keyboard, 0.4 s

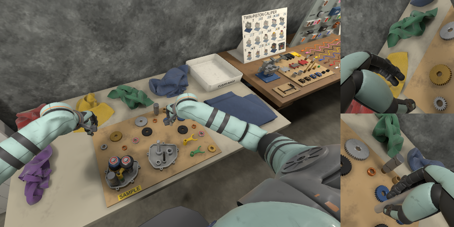R 14 580 475, 0 100 1, -39 -1 92, 6, tips 13 29 104, 20 49 105, 5 48 105. L -294 527 382, 0 100 0, 9 0 -100, 33, tips 13 -17 104, 20 -62 106, 6 -62 105. Base. Camera 688, 1 75 66, 100 -1 0

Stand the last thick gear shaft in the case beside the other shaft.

R> a4 f7 s71 q4 x6
